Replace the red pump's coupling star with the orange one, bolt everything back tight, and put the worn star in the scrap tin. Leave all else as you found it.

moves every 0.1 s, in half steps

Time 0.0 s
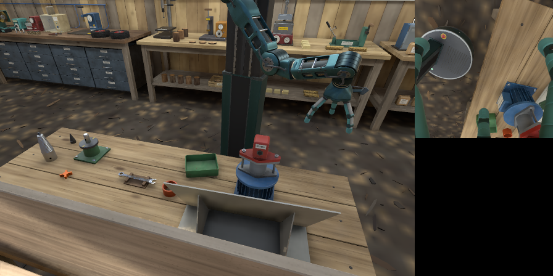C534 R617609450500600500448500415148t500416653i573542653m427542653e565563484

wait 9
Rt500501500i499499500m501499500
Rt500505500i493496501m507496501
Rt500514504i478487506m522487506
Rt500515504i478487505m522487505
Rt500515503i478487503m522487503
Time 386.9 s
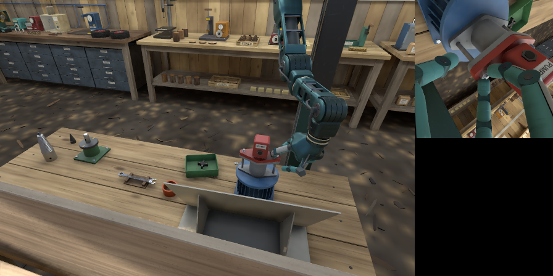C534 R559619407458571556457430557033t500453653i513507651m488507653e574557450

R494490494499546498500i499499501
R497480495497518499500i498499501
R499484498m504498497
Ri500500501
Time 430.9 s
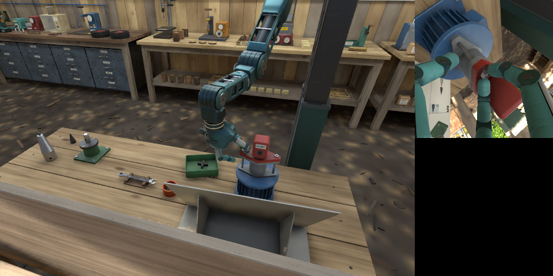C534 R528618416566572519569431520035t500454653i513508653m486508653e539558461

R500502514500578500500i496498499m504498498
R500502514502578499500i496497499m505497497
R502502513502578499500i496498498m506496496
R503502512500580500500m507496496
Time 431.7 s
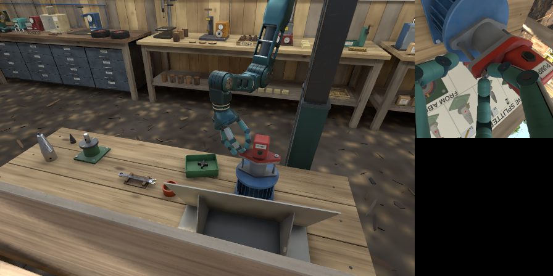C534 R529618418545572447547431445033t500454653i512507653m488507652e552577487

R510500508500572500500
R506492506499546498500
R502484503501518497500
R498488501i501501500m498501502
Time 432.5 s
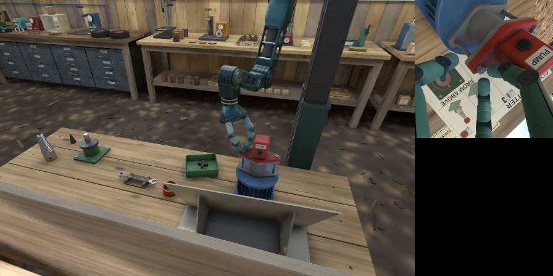C534 R530616419530572437531431435033t500454653i512507652m488507653e558580493

R495500496500452500500m500500499
R489500491500410500500
R486500486500390500500
R489500483500386500500
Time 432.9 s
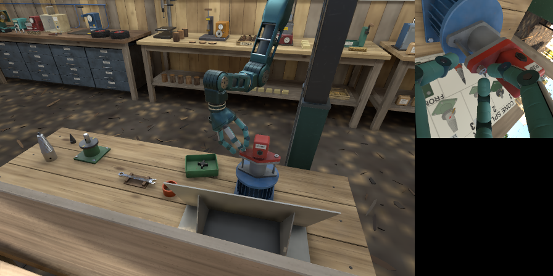C534 R529616418562572468564430467033t500454653i512507652m488507652e548574482

R494500484500386500500
R500500486501386502500
R506502487499386503500
R508506487498392501500
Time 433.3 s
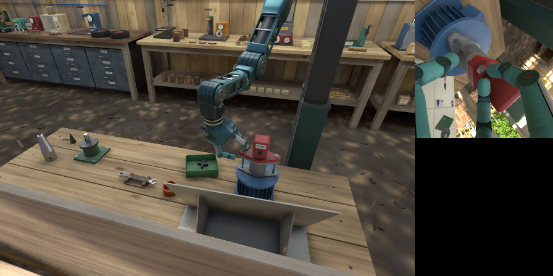C534 R529616416565572525567430526033t500454653i512507652m488507652e539560463

R506512494500432500500
R500516500500482500500
R496512508498528501500
R496504512498562501500i499499500
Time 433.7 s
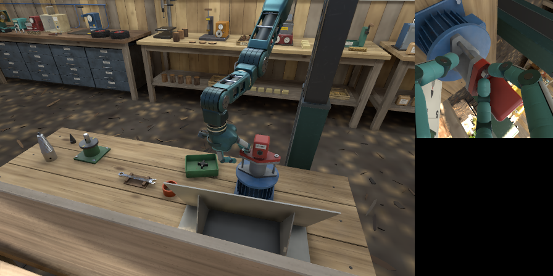C534 R528618415563572529565431530035t500454653i514508653m487508652e539555458

R498502516500576500500i497498500m501499501
R498502516500578500500i495497499m502499500
R500502514502578499500m504498500
R503502512502578499500i495497498m506497498
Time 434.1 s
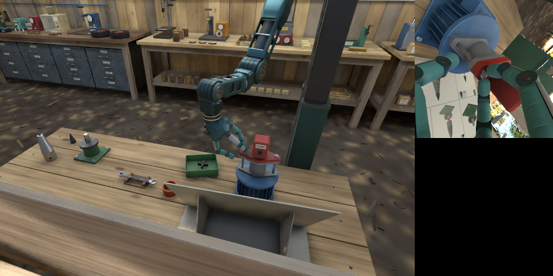C534 R528618417569572495572431495034t500454653i512507653m486508654e541566471

R503502512502578499500m508496497
R505502511500580500500i497498497m508495495
R507502510500580500500
R509502511501578497500
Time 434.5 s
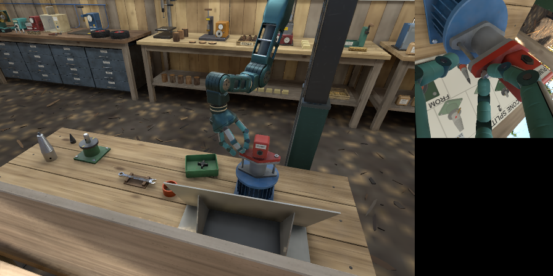C534 R529618418552572454555431453033t500454653i512507652m488507653e549575484

R509502511501578497500
R508500509502572499500
R506490506502546499500
R502482503500510500500
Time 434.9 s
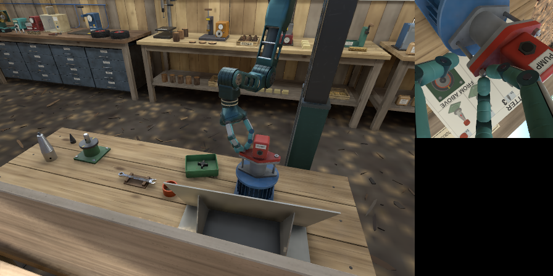C534 R530617419530572438531431435030t500454653i511506651m490506652e558580493

R495488496499456498500i501501502m498501501
R489496491501410497500i503502502m494504503
R484500487502390499500m495503503
R487500484500384500500m498501501
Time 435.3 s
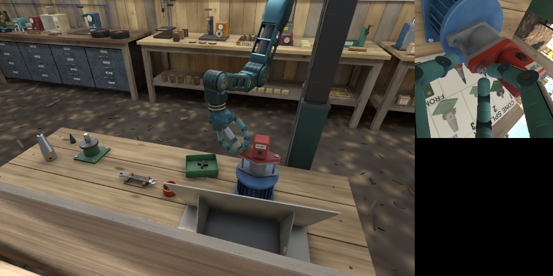C534 R528616417562572468563430466033t500454653i512507652m488507653e548574482

R496500486498384501500
R503500486499384503500
R506502487499386503500
R506506487501394502500
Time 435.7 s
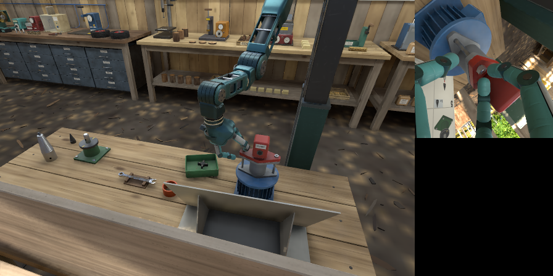C534 R529616416567572519569430520033t500454653i512507652m488507653e539560463

R503512493500434500500
R500516500500482500500
R498512508498528501500
R497504514498562501500
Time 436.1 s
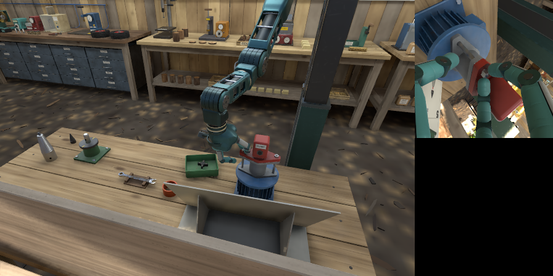C534 R528618415563572529566431530035t500454653i514508653m487507653e539555458

R498502516500576500500i497498500
R500502514502578499500i496498499m502499499
R502502513502578499500i496498499m504498498
R502502513500578500500i496498498m505497497
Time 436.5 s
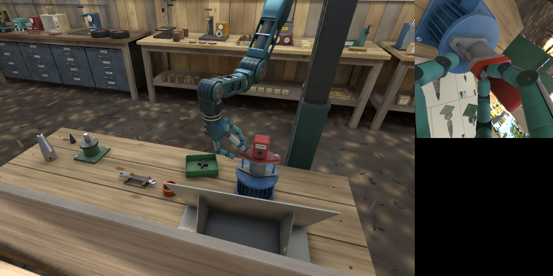C534 R528618417569572495572431495034t500454653i512507653m487508653e541566471

R503502512500578500500m506496497
R505502511502578499500m507496496
R505502511501578497500
R507502510499578498500i497498498m507496497
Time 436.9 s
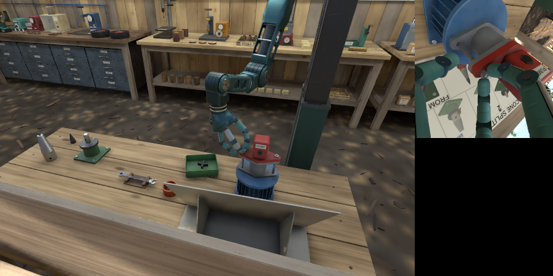C534 R529618418552572454554430453033t500454653i512507653m488507652e549575484

R509502511500578500500
R510500508502572499500
R506492506502546499500
R502484503501518497500
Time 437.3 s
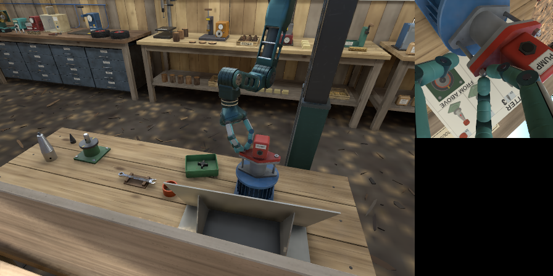C534 R530618419530572437532431435030t500454653i511506652m490506652e558580493

R501488502i501501501m497502501
Rm493504503
R500498500500500500500m494503503
Rm498501501
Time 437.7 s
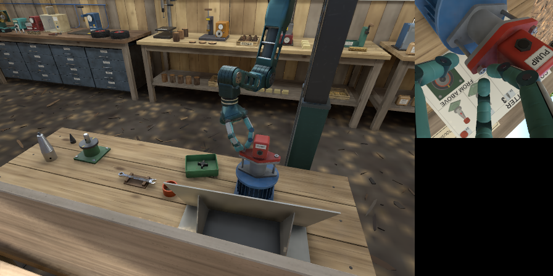C534 R530616419530572437530430435033t500454653i512507652m487508653e558580493

R500500500500492500500
R495500496500454500500
R487500492500410500500
R484500487500388500500
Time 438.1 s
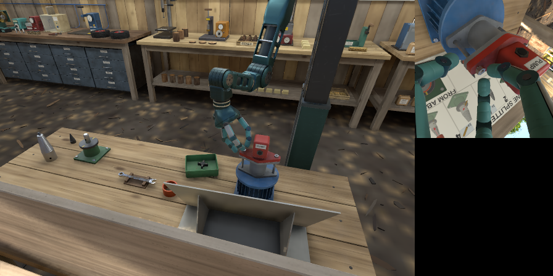C534 R529616418554572456555430454033t500454653i512507653m487507653e551577487

R489502483500386500500
R496500483501386502500
R500500486499384503500
R506502487498386501500
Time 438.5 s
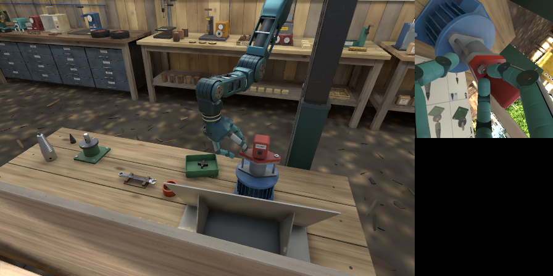C534 R528616416569572512571430512033t500454653i512507653m487507653e540563468

R507506488500394500500
R503512493501432502500
R500516500499482503500
R498512508498530501500
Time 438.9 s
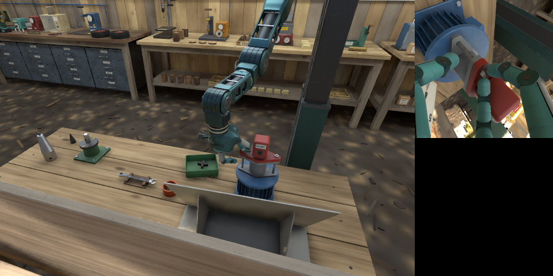C534 R529618415559572536562431537034t500454653i513508653m487508653e539554456

R497506514498562501500
R498502516500576500500i498499499m502499499
R500502514502578499500i496498498m504498498
R502502513501578497500i496498498m505497498
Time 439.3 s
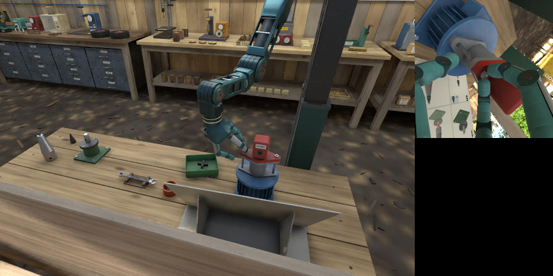C534 R528619417569572500572431499034t500454653i512507652m486508653e540564468

R502502513500578500500i496498498m507496497
R503500512500578500500m507496497
R505500511501576497500i496498499m508495496
R505502511501576497500
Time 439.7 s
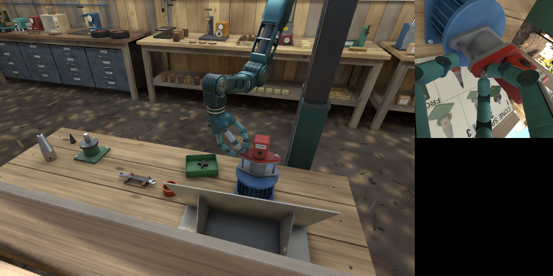C534 R529618418558572462561430461033t500454653i512507652m488507653e547573481

R507502510502578499500m508495496
R509502511502578499500i496498499
R510500508500572500500
R506492506500546500500
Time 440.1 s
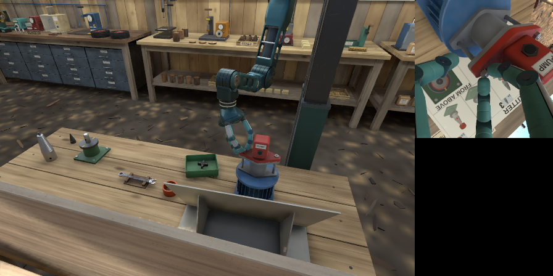C534 R530618419531572438533431436032t500454653i512507653m490506652e557580492

R502484503501510497500
R495488496501456497500i501501500m496503502
R488496489502410499500m491505504
R486500486500388500500m493504503
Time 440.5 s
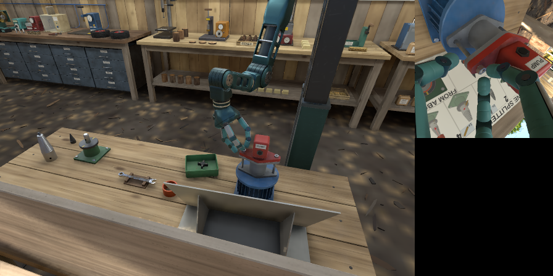C534 R529616418554572456555430454033t500454653i512507653m488507653e551577487

R490500485500384500500m498501501
R497500485501386502500
R500500486499386503500m501499499
R506502487498386501500
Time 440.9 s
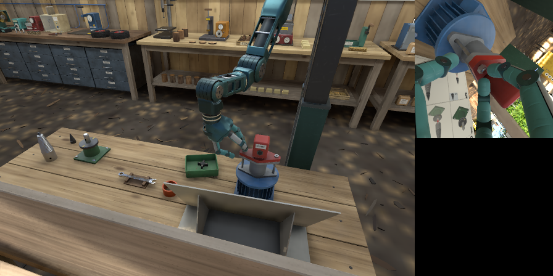C534 R528616416569572511571430512033t500454653i512507653m488507653e540564468

R507506488500392500500
R503512493501432502500
R500516500499482503500
R498512508498530501500
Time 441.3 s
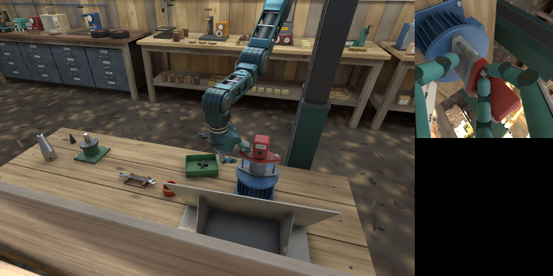C534 R529618415559572536562431537034t500454653i513508653m488507652e539554456

R497506514500562500500
R498502516499576498500i497498498
R499502513500578500500i496498498m502499500
R500502514502578499500i495497498m504498500
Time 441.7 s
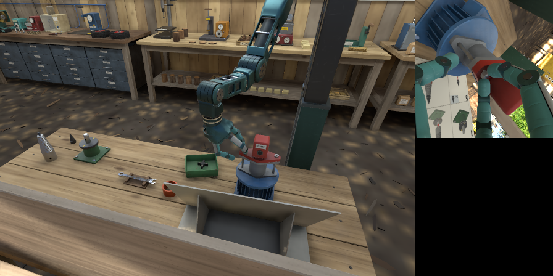C534 R528619417569572500572431500034t500454653i512507652m486508653e540564468

R502502513502578499500i495497498m505497499
R503502512500578500500m507496498
R505502511499578498500m508496496
R507502510501578497500
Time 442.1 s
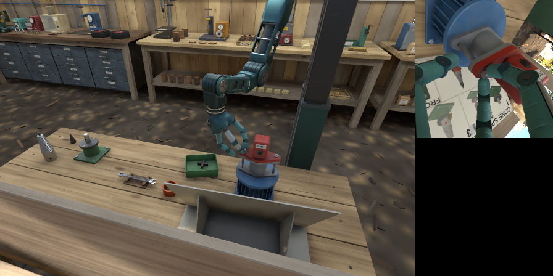C534 R528619418560572466564431466033t500454653i512507652m487507654e547573481

R508502509502578499500
R510502508502578499500
R510500508501574497500
R506492506499546498500
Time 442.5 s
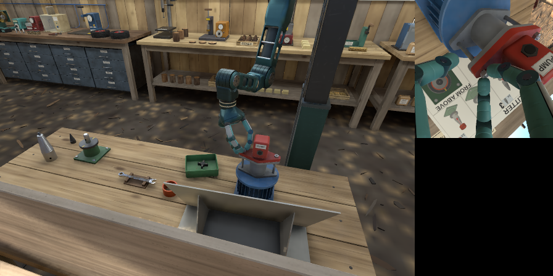C534 R529618419534572439535431437032t500454653i512507652m488507653e557580492

R502484503500518500500
R500488500502504499500i502501501m498501500
Rm495503502
hold
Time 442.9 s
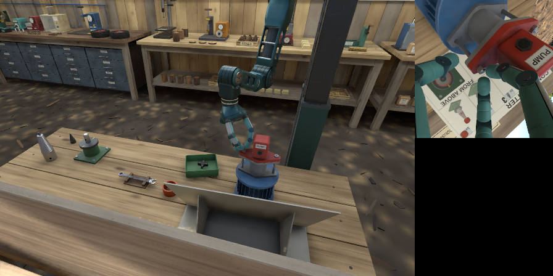C534 R530616419529572437530431435030t500454653i511506652m490506652e558580493

hold
R496498498500452500500
R490500492500404500500
R484500487500388500500
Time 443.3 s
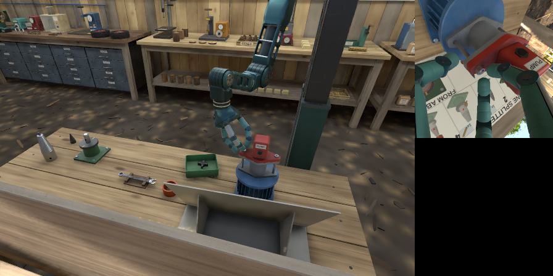C534 R530616418549572451550430449033t500454653i512507652m488507653e551577487

R487502484500386500500
R494500484500384500500
R502500484501384502500
R506502487499386503500
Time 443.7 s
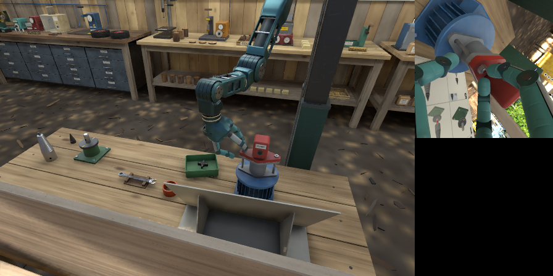C534 R528616416570571505571430504033t500454653i512507653m488507653e540563467

R507506488498394501500
R504512495500434500500
R500516500500480500500
R498512508498528501500
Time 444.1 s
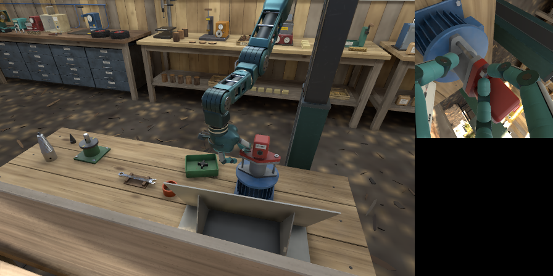C534 R529618415560572536561430537034t500454653i513507653m487507653e539553456

R496506512498562501500
R498504516500576500500i498499499m502499499
R500502514500578500500i497498499m503498498
R500502514502580499500i497498498m505497497
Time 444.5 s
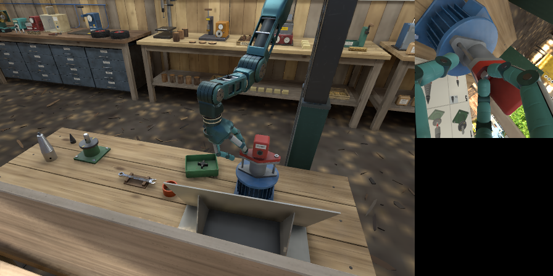C534 R528619417569572500572431501034t500454653i512507653m486508653e540564468

R502500513502580499500i497498498m506496497
R503500512502578499500m507496497
R506502513500578500500
R506502513500578500500
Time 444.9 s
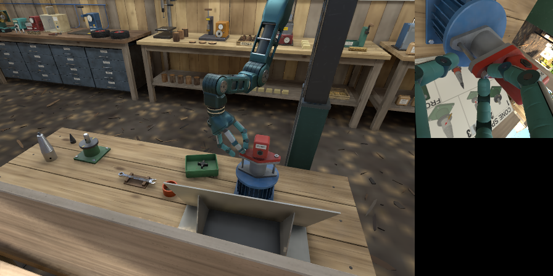C534 R529619418558572462561431461033t500454653i513507652m488507652e547573481

R508500512501578497500
R509502511501578497500i499500501m501500500
R508500509501572497500
R506490506502546499500
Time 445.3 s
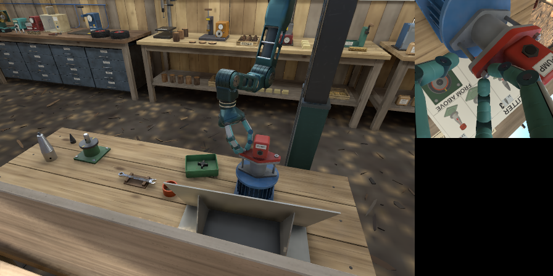C534 R529619419534572439535430437034t500454653i513508653m487508653e557580493

R501482502500510500500i498499500m502499499
R494486494500456500500i498499499
R488496489500410500500i500500499
R486500486502388499500m499500500
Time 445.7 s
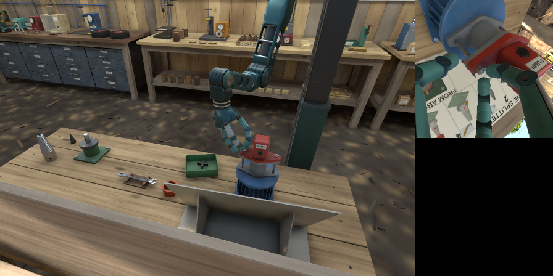C534 R529616418553572456555431454032t500454653i511506652m488507652e552577487

R490500485502384499500
R496500486500384500500
R500500486498384501500
R506502487498386501500
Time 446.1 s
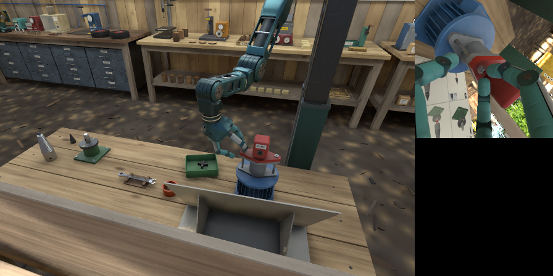C534 R528616416569572512570430512033t500454653i512507652m488507652e540563468

R507506488499394503500
R504514492501434502500
R502516499500482500500
R498512508498528501500
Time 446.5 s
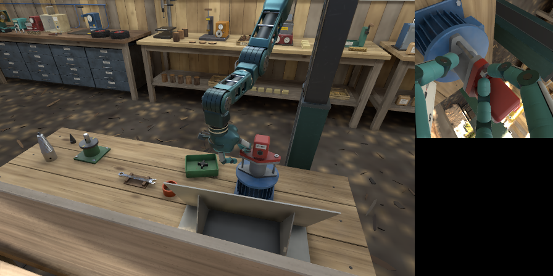C534 R529618415560572536562430537034t500454653i513508653m487507652e539554456

R494506513498562501500
R496502515500576500500i498499500m501499500
R500502514500578500500i497498500
R502502513502578499500i496498500m504498499
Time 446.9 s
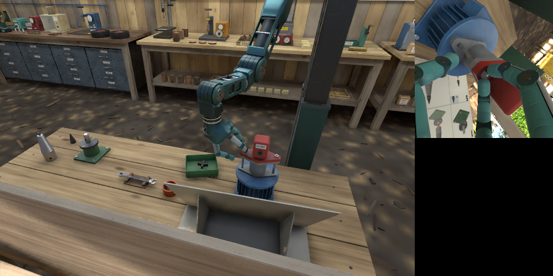C534 R528619417569572504572431505035t500454653i513507653m486508653e540564468

R502502513502578499500i496498499m506497498
R503502512500578500500i496498498m507496497
R505502511500578500500m508495496
R507502510501578497500i497498497m509495495
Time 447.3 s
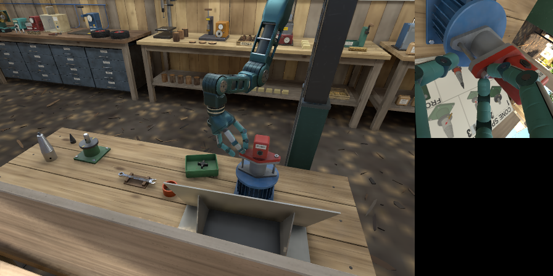C534 R528619418560572466564431465034t500454653i512507653m487507653e547573481

R508502509501578497500i498499498
R508502509500578500500
R509500511500572500500i497498498
R507490507501546497500m506497497
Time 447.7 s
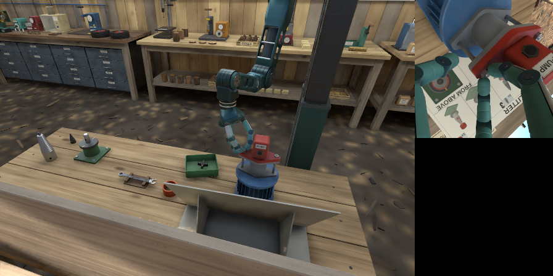C534 R529618419530572438533431436032t500454653i513507652m489506652e557580493

R505482504i495497497m505497497
R500486500i497498499m502499499
R499496498i501500501m496502502
Ri502501502m495503503
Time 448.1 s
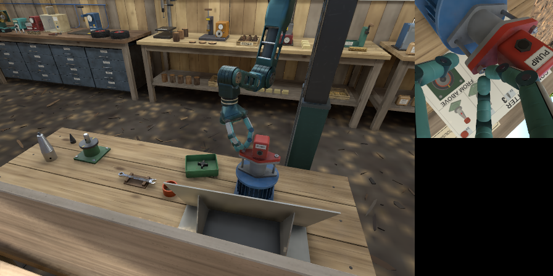C534 R530616419530572437530430435029t500454653i510506651m491505651e558580493

Ri503501502
hold
hold
hold
hold
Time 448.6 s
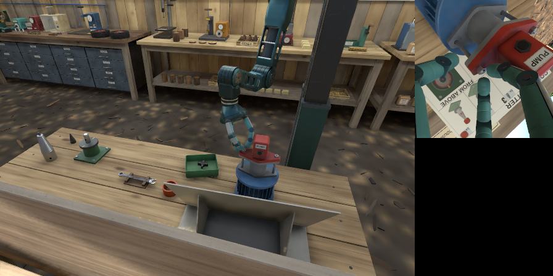C534 R530616419530572437530430435032t500454653i512507653m489507652e558580493

hold
hold
hold
hold
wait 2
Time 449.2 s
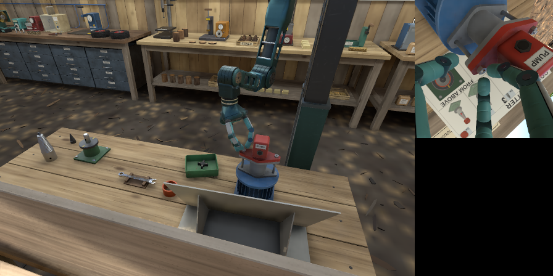C534 R530616419530572437530430435032t500454653i512507653m489507652e558580493

R494500494500452500500
R488500489500406500500
R484500484500388500500
R489500483501384502500
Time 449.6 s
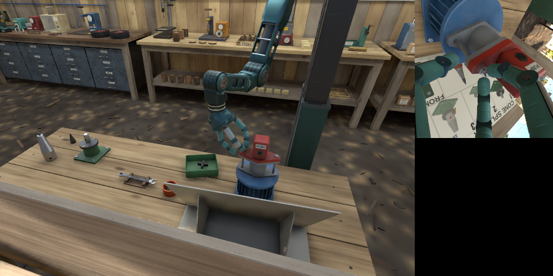C534 R528616417562571468563430467032t500454653i512507653m489507652e547574482

R494500484499384503500
R500500486498386501500
R506502487500386500500
R507506488501394502500
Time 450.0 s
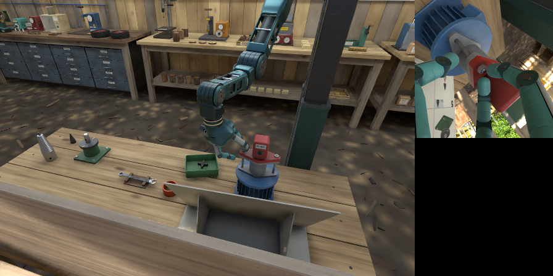C534 R528616415565571526566430526032t500454653i512507653m489507652e539559462

R504512492499434503500
R500518500498482501500
R498514508500528500500
R497506514500560500500
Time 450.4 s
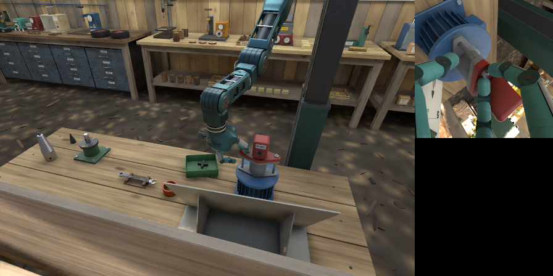C534 R528619415561572533564431533034t500454653i514508653m488507653e539555458

R498504516500576500500i498499499
R500502514500580500500i496498498
R502502513500580500500i495497497m502499498
R503502512500578500500i494497497m503498498
